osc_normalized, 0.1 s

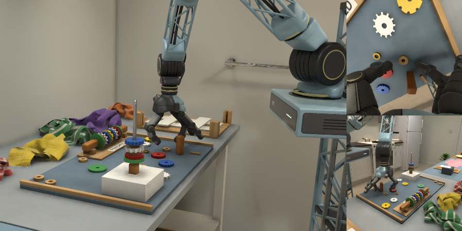R 529 -135 830, 0 0 -100, -86 -51 0, 56, tips 0 -41 164, 30 125 157, 0 39 166, -30 125 157. Camera 495 1294 1243, 1 -98 -22, -100 -2 4

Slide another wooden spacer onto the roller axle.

[-0.003, 0.003, -0.005, 0.000, 0.000, 0.000, 0.27, 0.000, 0.000, 0.000, 0.000, 0.000, 0.000, 0.000, 0.000, 0.000, 0.000, 0.000, 0.000]
